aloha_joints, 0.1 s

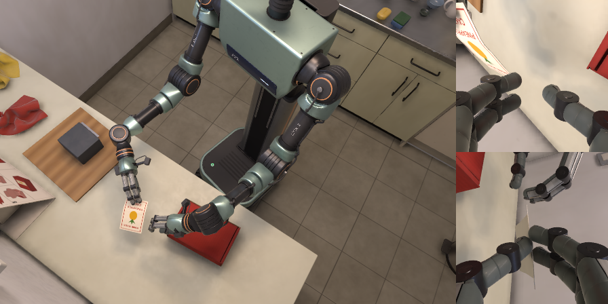R joints 27 -5 61 75 -63 -77, 655 17 175, 41 89 -18, 23 9 97, 0, tips 0 -8 145, 12 5 146, -12 6 146. L joints 25 3 83 34 -77 -55, 659 140 156, 48 -50 -72, -37 63 -68, 20, tips 0 19 146, 12 -18 147, -12 -18 147. Torso joints 783. Base. Camera 713 409 1244, -35 -26 -90, -72 69 8
[0.443, 0.048, 1.447, 0.588, -1.337, -0.962, 0.16, 0.000, 0.019, 0.146, 0.012, -0.018, 0.147, -0.012, -0.018, 0.147, 0.470, -0.090, 1.063, 1.306, -1.094, -1.351, 0.00, 0.000, -0.008, 0.145, 0.012, 0.005, 0.146, -0.012, 0.006, 0.146, 0.783, 0.000, 0.000, 0.000]

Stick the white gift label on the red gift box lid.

[0.441, 0.047, 1.450, 0.588, -1.338, -0.962, 0.16, 0.000, 0.019, 0.146, 0.012, -0.018, 0.147, -0.012, -0.018, 0.147, 0.476, -0.095, 1.055, 1.299, -1.096, -1.351, 0.00, 0.000, -0.001, 0.142, 0.012, -0.002, 0.144, -0.012, 0.001, 0.144, 0.783, 0.000, 0.000, 0.000]
